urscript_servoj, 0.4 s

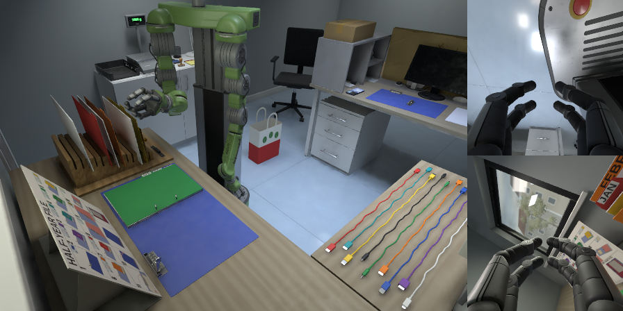R joints -47 -1 45 76 83 49 27, 605 121 1184, 95 4 31, 30 -41 -86, 6, tips 18 -12 146, 18 10 145, -18 11 146, -18 -11 146. L joints 2 -24 9 45 156 58 -115, 42 226 404, -33 10 -94, -26 -97 -2, 29, tips 18 23 146, 18 -22 147, -18 -22 147, -18 22 147. Torso joints 661. Base. Camera 1228 860 1576, -73 -41 -55, -49 87 1
servoj([-0.8219, -0.0210, 0.7873, 1.3343, 1.4493, 0.8595, 0.4688]) # right
rq_move(243) # right
set_thumb([0.018, -0.012, 0.146]) # right
set_index([0.018, 0.010, 0.145]) # right
set_middle([-0.018, 0.011, 0.146]) # right
set_ring([-0.018, -0.011, 0.146]) # right
servoj([0.0317, -0.4178, 0.1619, 0.7805, 2.7173, 1.0158, -2.0106]) # left
rq_move(196) # left
set_thumb([0.018, 0.023, 0.146]) # left
set_index([0.018, -0.022, 0.147]) # left
set_middle([-0.018, -0.022, 0.147]) # left
set_ring([-0.018, 0.022, 0.147]) # left
set_torso([0.661])
set_base([0.000, 0.000, 0.0000])

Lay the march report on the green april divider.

servoj([-0.6495, -0.0646, 0.8767, 1.3734, 1.6533, 0.3611, 0.4718]) # right
rq_move(236) # right
set_thumb([0.018, -0.013, 0.146]) # right
set_index([0.018, 0.012, 0.146]) # right
set_middle([-0.018, 0.013, 0.146]) # right
set_ring([-0.018, -0.013, 0.146]) # right
set_thumb([0.018, 0.023, 0.147]) # left
set_index([0.018, -0.023, 0.147]) # left
set_middle([-0.018, -0.023, 0.147]) # left
set_ring([-0.018, 0.023, 0.147]) # left
